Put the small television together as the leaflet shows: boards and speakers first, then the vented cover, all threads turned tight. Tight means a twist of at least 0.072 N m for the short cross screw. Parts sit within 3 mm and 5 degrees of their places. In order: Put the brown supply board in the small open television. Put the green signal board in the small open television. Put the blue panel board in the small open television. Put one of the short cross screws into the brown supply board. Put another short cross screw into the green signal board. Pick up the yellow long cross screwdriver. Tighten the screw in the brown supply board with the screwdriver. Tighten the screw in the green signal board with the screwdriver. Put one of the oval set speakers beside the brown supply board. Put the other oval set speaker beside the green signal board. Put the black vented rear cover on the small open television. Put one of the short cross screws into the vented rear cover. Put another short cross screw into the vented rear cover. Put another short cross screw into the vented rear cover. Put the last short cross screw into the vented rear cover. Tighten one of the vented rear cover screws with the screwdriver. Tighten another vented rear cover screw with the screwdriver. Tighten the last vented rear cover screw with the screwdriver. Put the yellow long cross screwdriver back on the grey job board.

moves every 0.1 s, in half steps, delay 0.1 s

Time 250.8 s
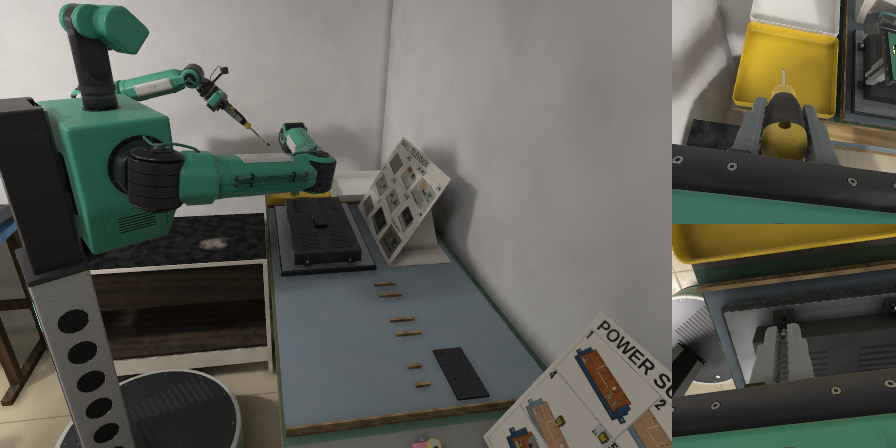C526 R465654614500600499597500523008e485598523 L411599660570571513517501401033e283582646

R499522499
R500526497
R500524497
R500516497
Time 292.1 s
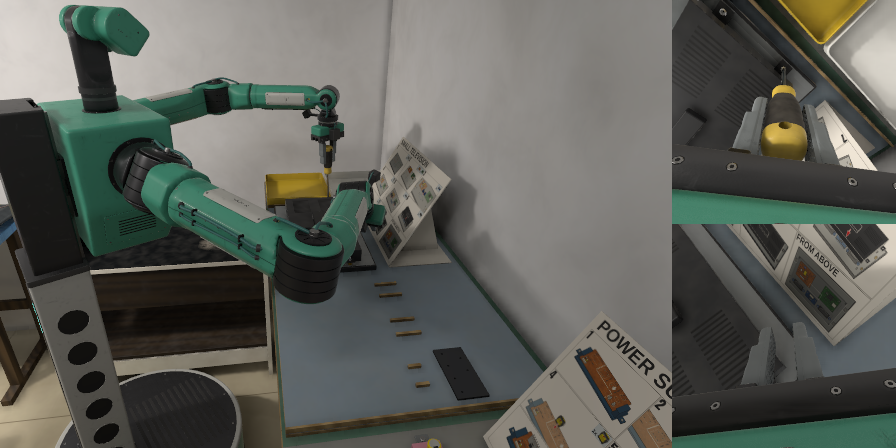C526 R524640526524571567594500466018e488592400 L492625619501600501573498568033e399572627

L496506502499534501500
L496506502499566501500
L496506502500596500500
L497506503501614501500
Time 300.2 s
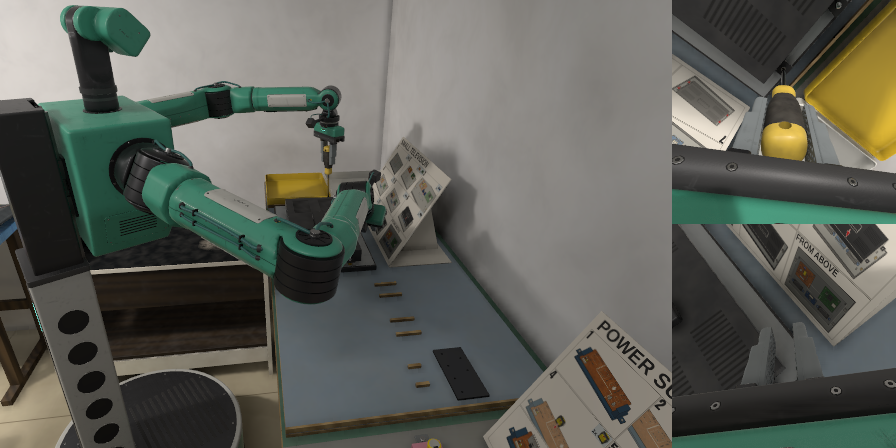C526 R524640527524571567594500466018e488592400 L493624619499600500434499575033e400575626

L497496497500404500500
L499498499499386499500
L500498500499378499500
L500498503499376499500
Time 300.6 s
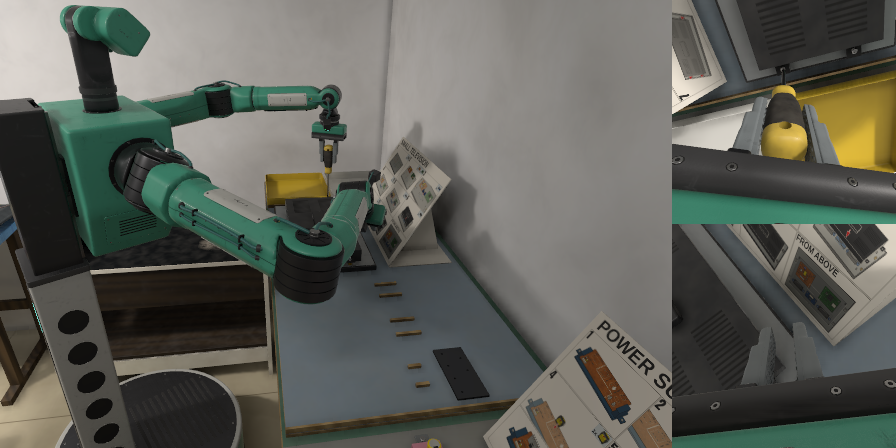C526 R524640526524571567594500466018e488592400 L493624618499600500401499514033e401575625

L499496501500376500500
L499496501500376500500
L499498501501376499500
L497498503501378499500
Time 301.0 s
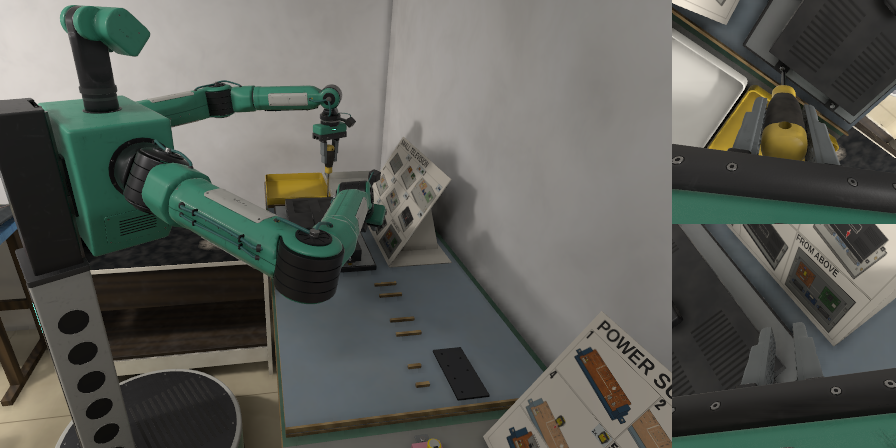C526 R524640527524571567594500466018e488592400 L494624619499600499427499432033e401575625

L496496504499376499500
L496496504499376499500
L496498502500376500500
L496498502500376500500
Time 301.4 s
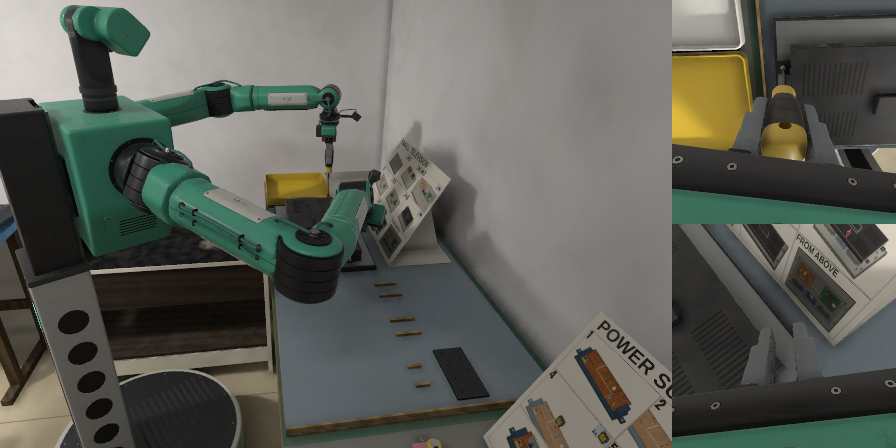C526 R524640527524571567594500466018e488592400 L494624620500600499508499400033e400574626

L496498502500376500500e501494496
L494498503499376499500
L493496502499376499500
L493498502500376500500
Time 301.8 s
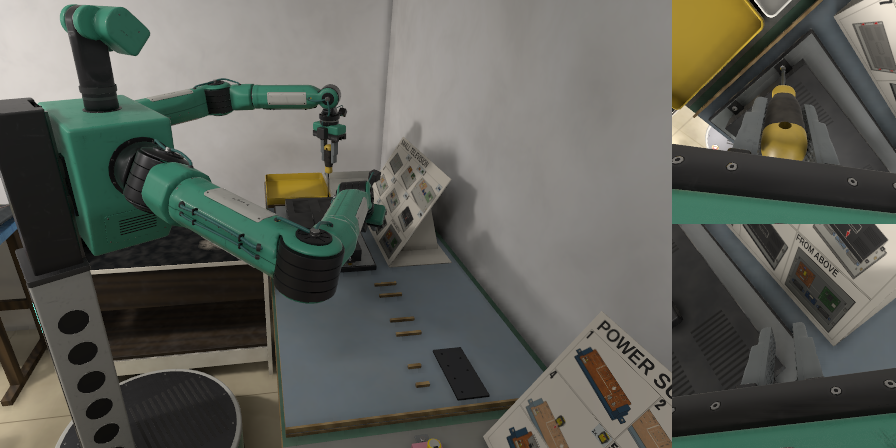C526 R524640526524571567594500466018e488592400 L493624620501600500583499444033e400573626

L493498499500376500500
L494498497500376500500
L493496499500376500500
L494498497499384499500
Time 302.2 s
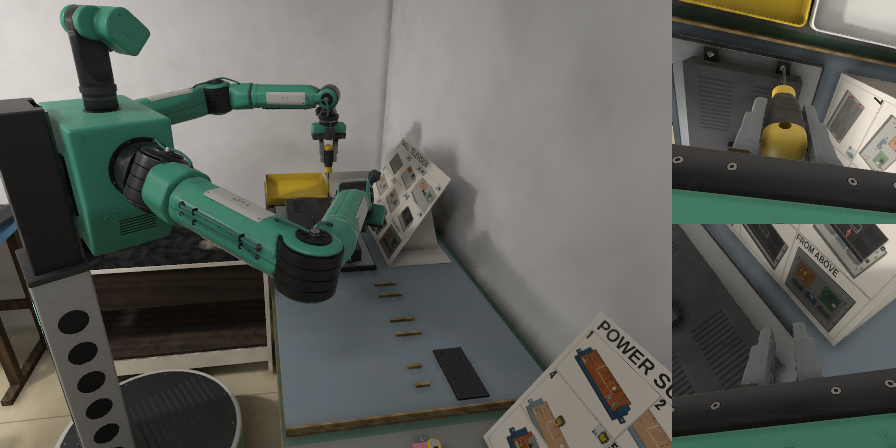C526 R524640527524571567594500466018e488592400 L493624620501600501596499529033e399572627

L496498499499424499500
hold
hold
L496498499500500500500
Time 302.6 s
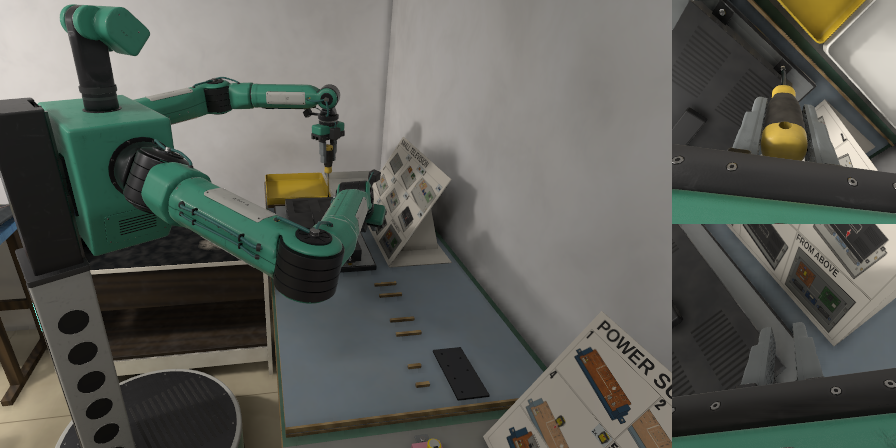C526 R524640527524571567594500466018e488592400 L493624620500600501574499568033e399572627

hold
hold
L496504502
L496510502500504500500
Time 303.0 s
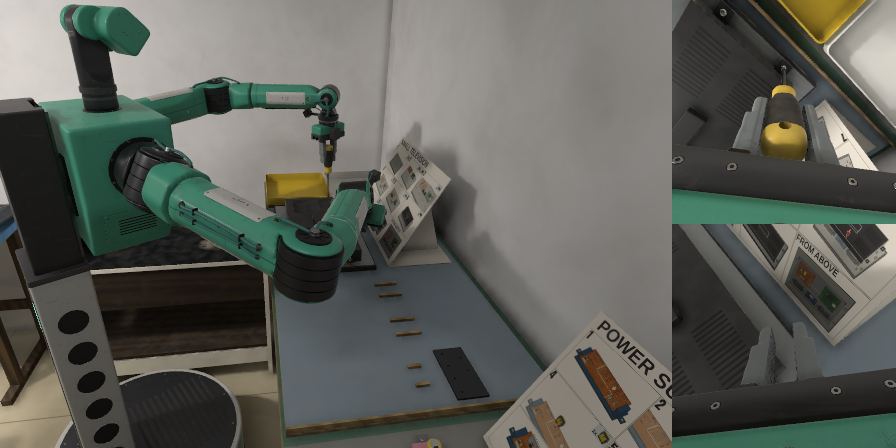C526 R524640527524571567594500466018e488592400 L493624620500600501574499568033e399572627

L497508500500532500500
L497502500500566500500
L499502501500596500500
L499502501500614500500
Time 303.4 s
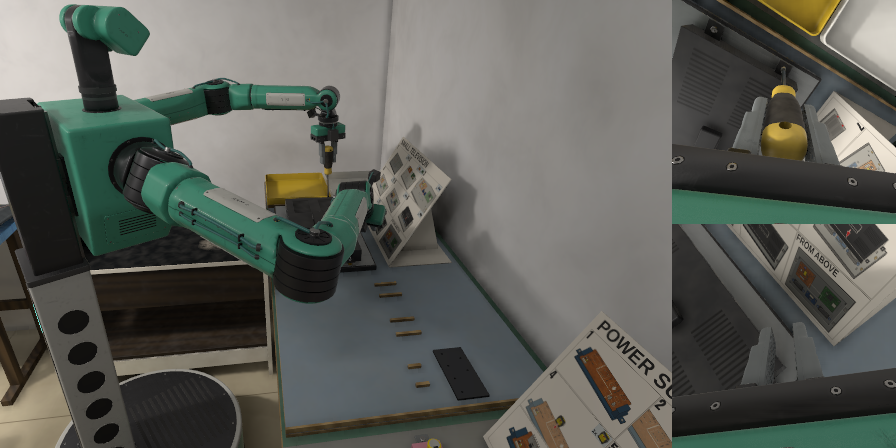C526 R524640526524571567594500466018e488592400 L493625620501600501591499542033e399573627

L500502500500624500500
L499504499500626500500
L499504499500626500500
L499504499500626500500
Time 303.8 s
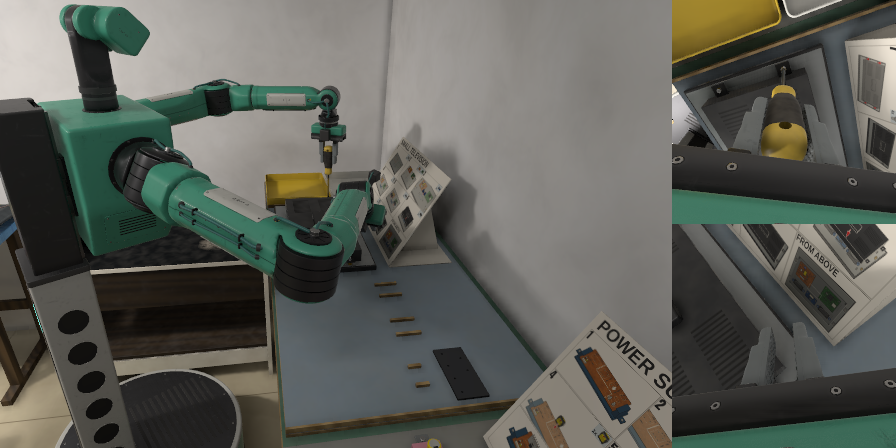C526 R524640526524571567594500466018e488592400 L493625620501600500590499457033e399574626

L497504497501626501500
L497504497501626501500
L497504497501626501500
L497504497500626503500
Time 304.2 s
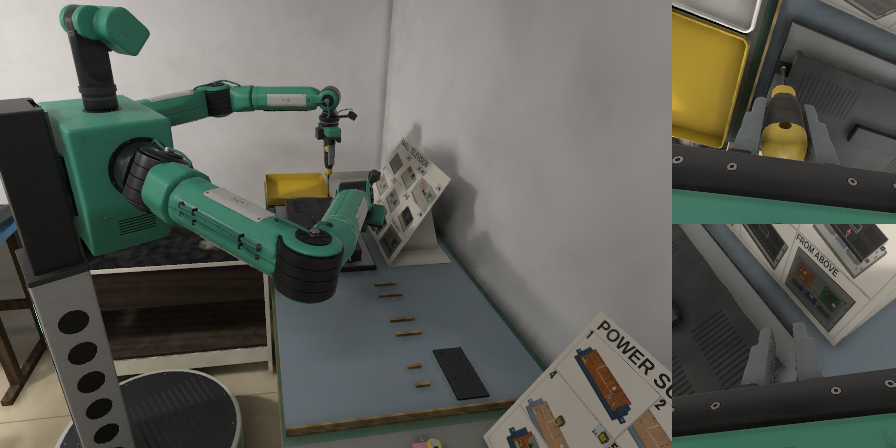C526 R524640526524571567594500466018e488592400 L494625620501600500523499403033e400574626

L496504499500626503500
L494504497499626501500
L493504499500626500500
L493504499501626501500
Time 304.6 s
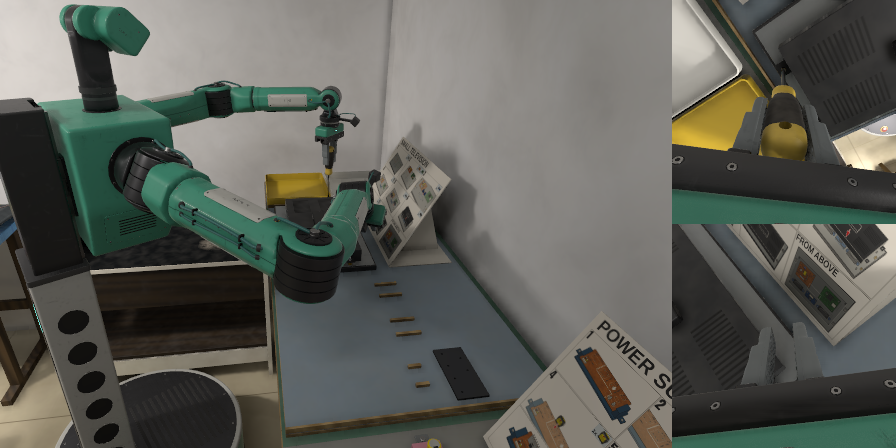C526 R524640526524571567594500466018e488592400 L494625619500600499438500421033e400575626

L493504499500626503500
L494504500500624503500
L493504502501624501500
L492504500501626501500
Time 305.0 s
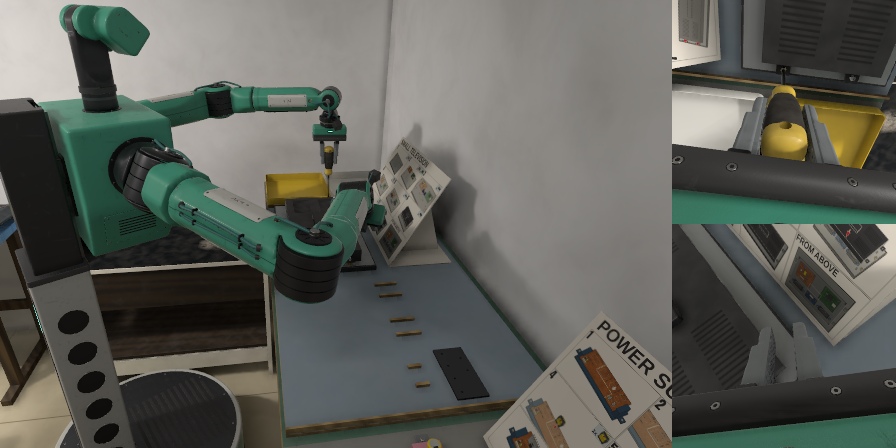C526 R524640526524571567594500466018e488592400 L493625619499600500400499499033e401575626

L493504502501626501500
L493502502501618501500
L494496503501576501500
L496490502500526500500
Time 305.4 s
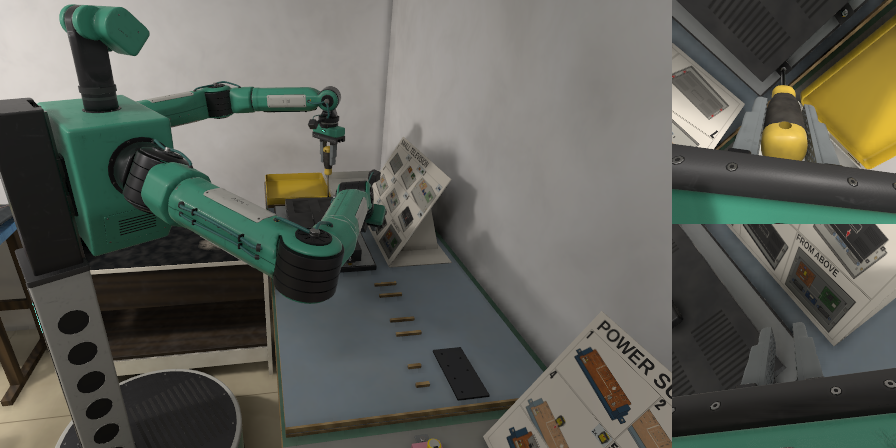C526 R524640527524571567594500466018e488592400 L493625619500600500433499574033e400575626

L497488500500474500500
L496492499500434500500
L497496497500404500500
L500498500500386500500
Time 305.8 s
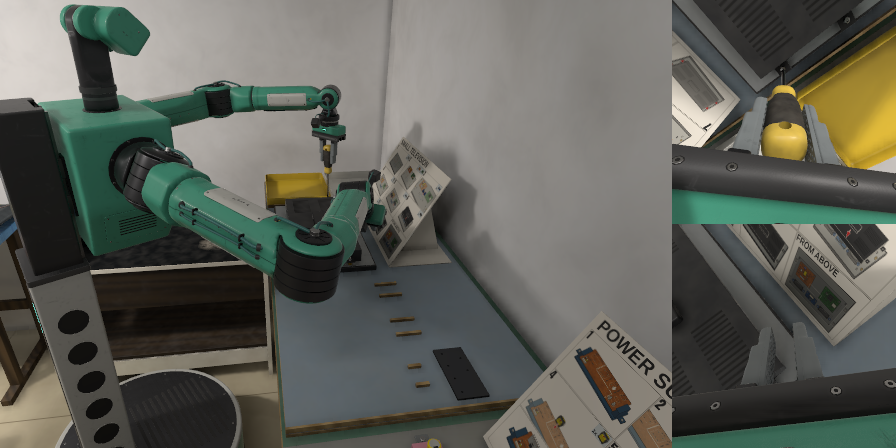C526 R524640527524571567594500466018e488592400 L493624619499600500416499554033e400575626

L500498500500378500500
L499496501499376499500
L499496501500378497500
L499496501501376499500
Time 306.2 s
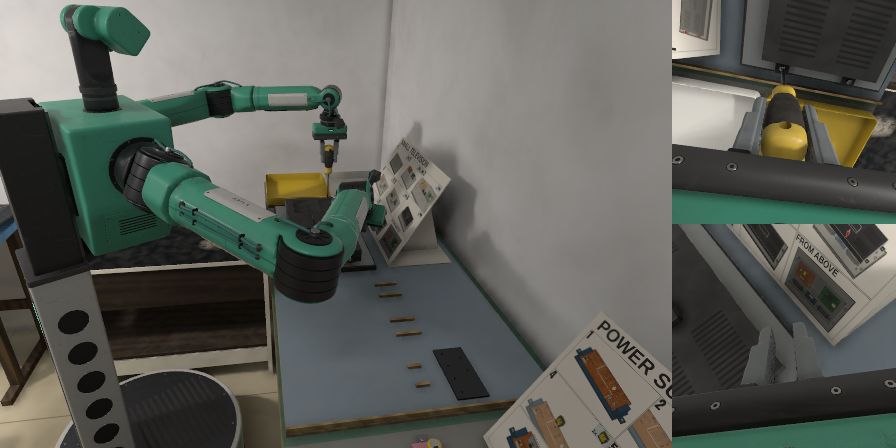C526 R524640527524571567594500466018e488592400 L493624619499600499405499470033e401575625

L497498503500376500500
L497498503499376499500
L497498503499376499500
L496498502500376500500
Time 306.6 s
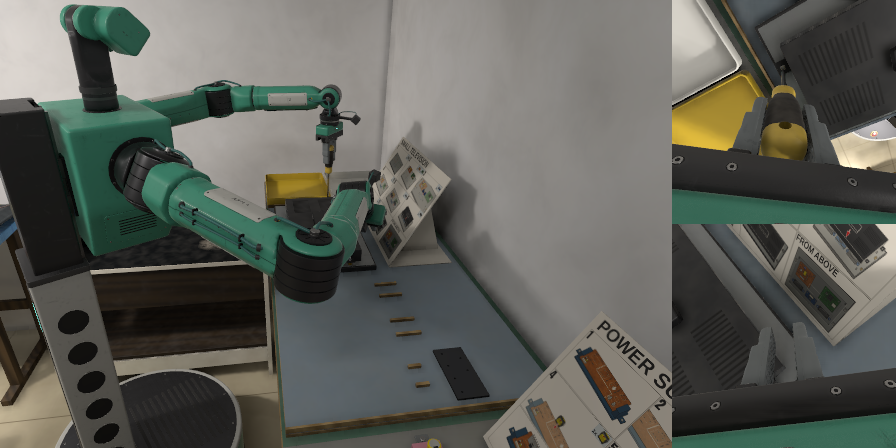C526 R524640527524571567594500466018e488592400 L494624619500600499464499407033e401574625

L496496502500376500500
L496496502500378500500e501494496
L494496503500376500500
L494498503500376500500
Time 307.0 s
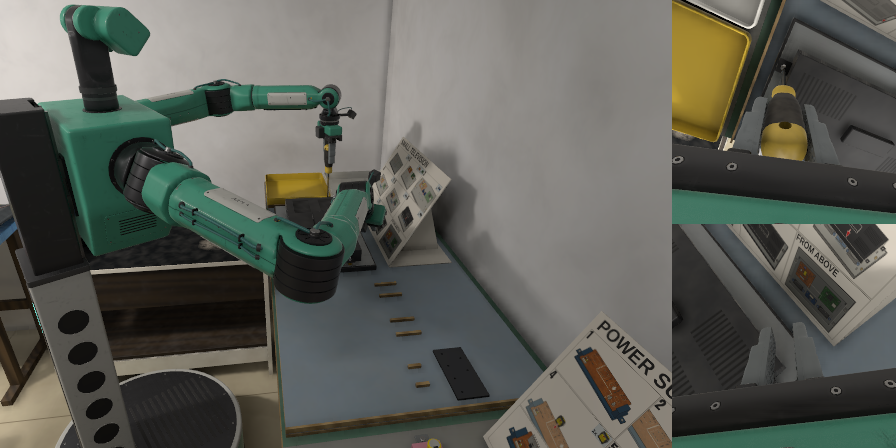C526 R524640527524571567594500466018e488592400 L493624620500600499550499413033e400574626

L494498500500376500500
L494498500500376500500
L494498500501376499500
L493498499500374497500
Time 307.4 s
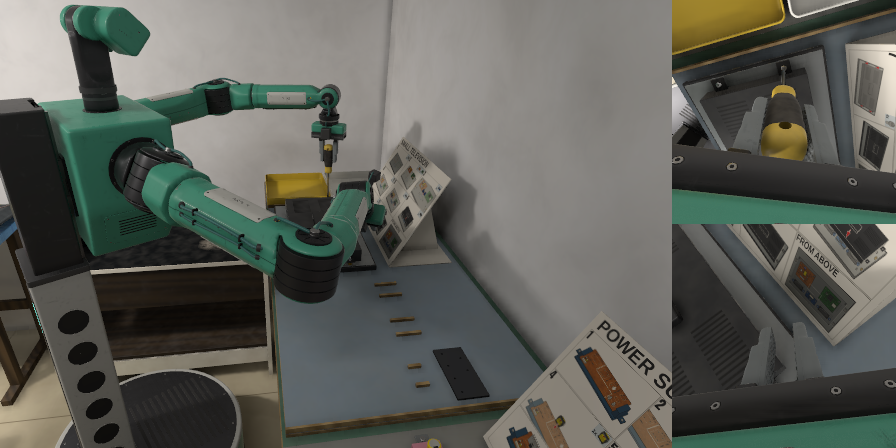C526 R524640527524571567594500466018e488592400 L493624620500600500599500485033e400573626

L493498499499374499500
L493496499497384500500
L496496499499426501500
hold
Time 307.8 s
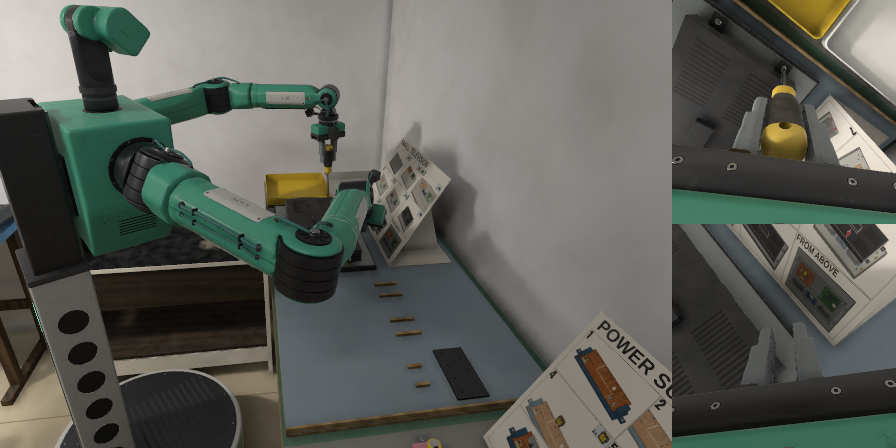C526 R524640527524571567594500466018e488592400 L492624620500600500577499564033e399572627

L497498500500496500500
hold
hold
L496506499
L497512500501504499500
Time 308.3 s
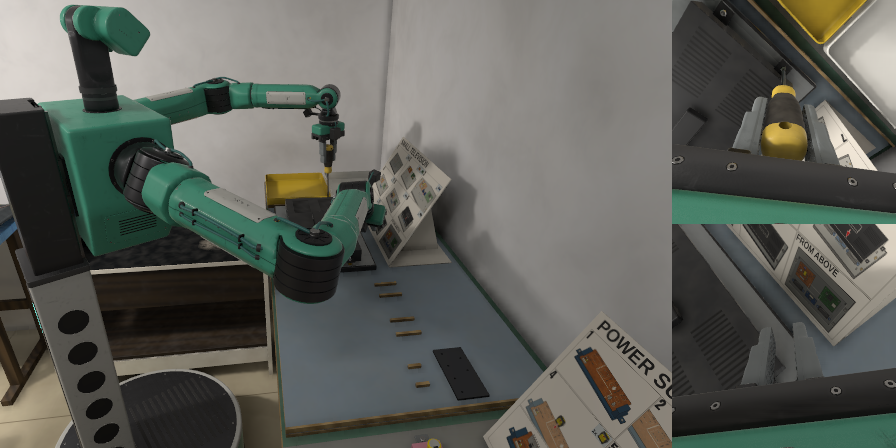C526 R524640527524571567594500466018e488592400 L493624620500600501574500568033e399572626

L497510500501532499500
L499504501500566500500
L499504501500596500500
L500504500500614500500
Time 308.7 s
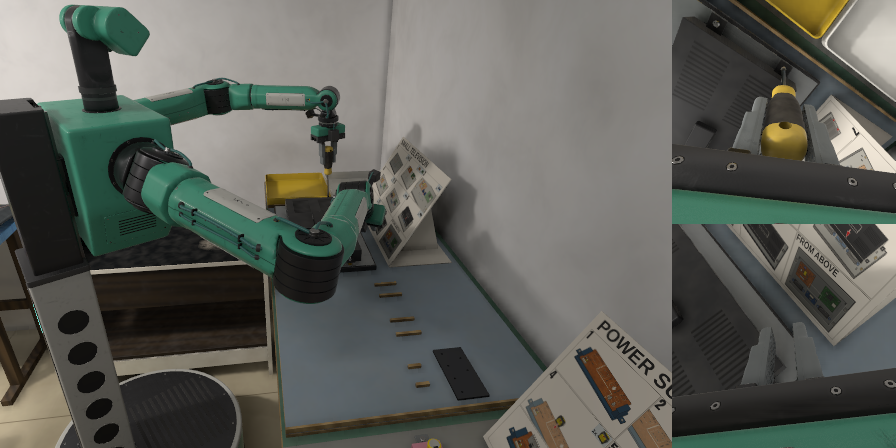C526 R524640526524571567594500466018e488592400 L493625620501600501587499549033e399573627

L499504499500624500500
L499504499500626500500
L497504497500626500500
L497504497499626501500
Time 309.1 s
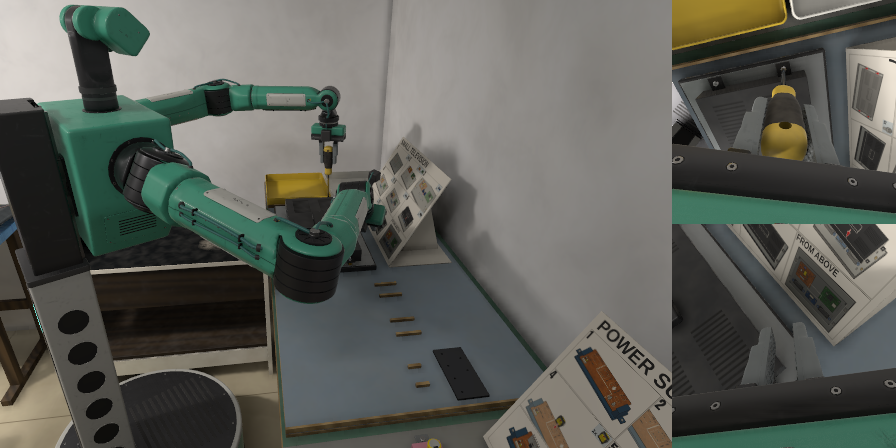C526 R524640527524571567594500466018e488592400 L493625620501600501595499467033e399573626

L498504496499626501500
L497504497500626503500
L496504496499626501500
L494504497499626501500
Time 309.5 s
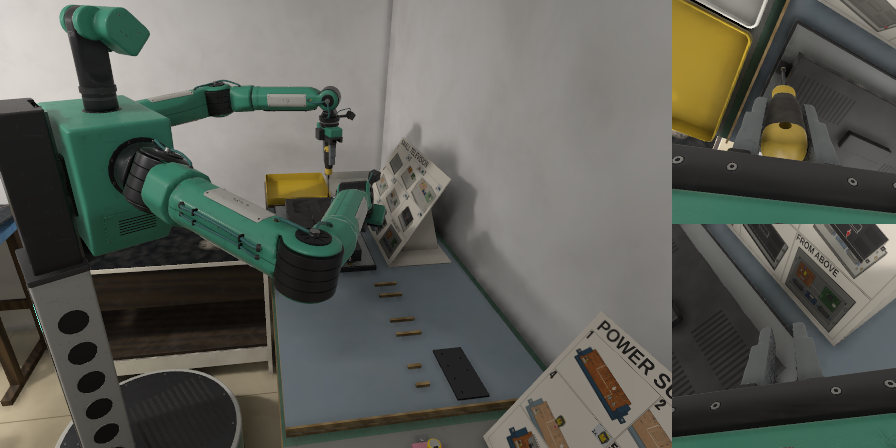C526 R524640527524571567594500466018e488592400 L494625619501600500534500406033e400574626

L493504496499626501500
L493506496500626503500
L493506499500626503500
L493506499500626503500
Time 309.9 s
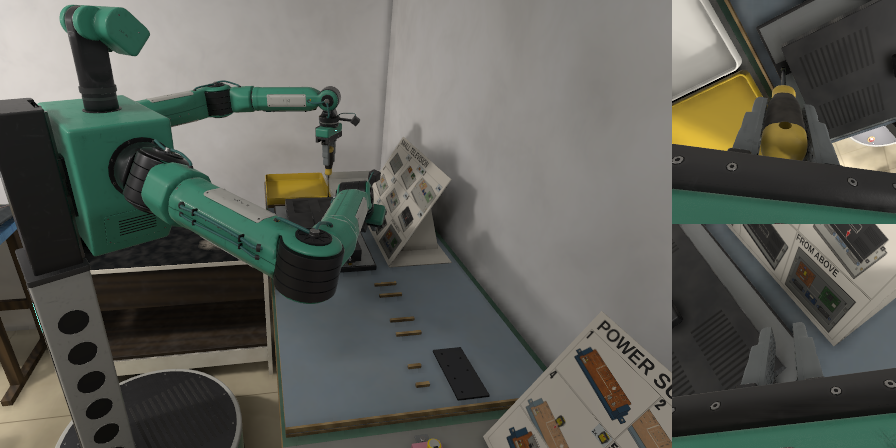C526 R524640527524571567594500466018e488592400 L494625619501600500448500415033e400575626

L492506500500626503500
L492506500500626503500
L493506502500626503500
L493506502502626504500
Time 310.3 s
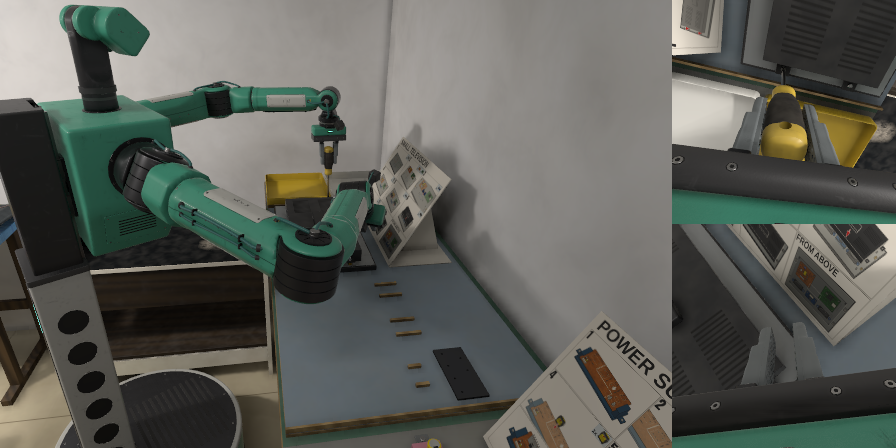C526 R524640526524571567594500466018e488592400 L493625619501600500401501488033e400575626

L493506502503626503500
L493504502501618501500
L494498503501576501500
L496490502500524503500
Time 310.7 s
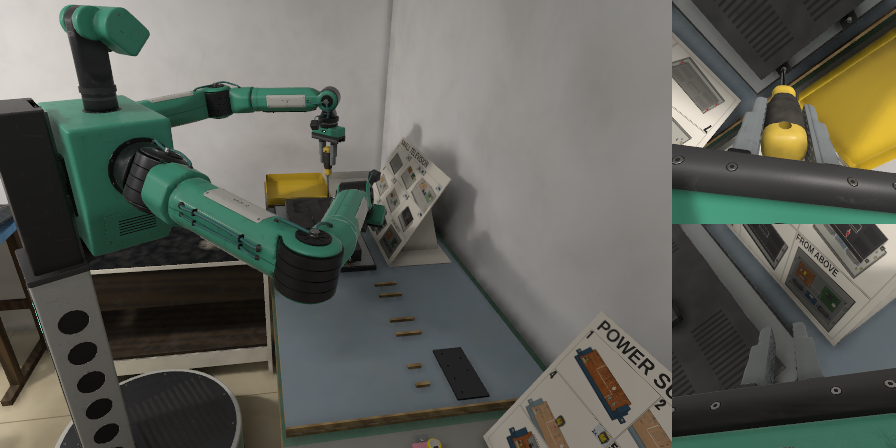C526 R524640526524571567594500466018e488592400 L493625619500600500428500569033e400576627

L496490502501472501500
L496492499501436501500
L497496497500406500500
L499496499499386499500
